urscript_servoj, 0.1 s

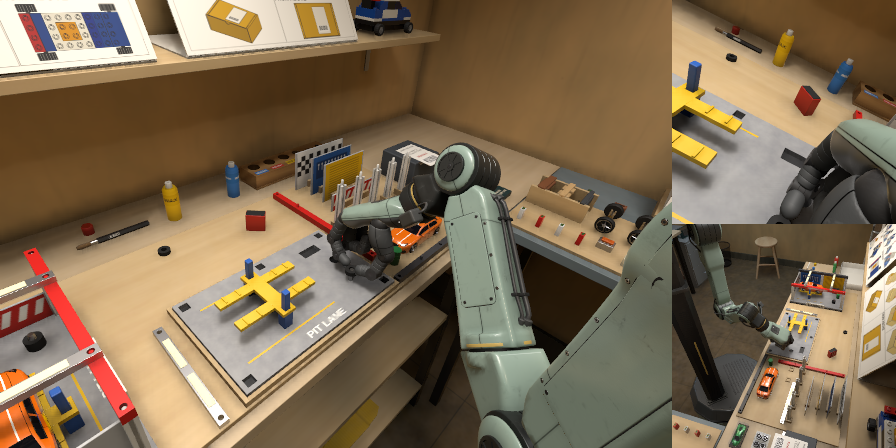R joints 83 -2 129 30 -101 -21, 251 -351 845, 14 16 -98, 71 -71 -1, 6, tips 23 38 129, 24 71 131, 8 53 79, -14 51 70. Torso joints 585. Base. Camera 326 148 1292, -6 -82 -57, -100 2 8
servoj([1.4485, -0.0436, 2.2595, 0.5312, -1.7557, -0.3628])
rq_move(243)
set_thumb([0.023, 0.038, 0.129])
set_index([0.024, 0.071, 0.131])
set_middle([0.008, 0.053, 0.079])
set_ring([-0.014, 0.051, 0.070])
set_torso([0.585])
set_base([0.000, 0.000, 0.0000])

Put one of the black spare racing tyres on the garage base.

servoj([1.4488, -0.0511, 2.2501, 0.5295, -1.7403, -0.3722])
rq_move(255)
set_thumb([0.023, 0.042, 0.127])
set_index([0.024, 0.068, 0.129])
set_ring([-0.014, 0.051, 0.071])
set_base([0.000, 0.000, 0.0004])
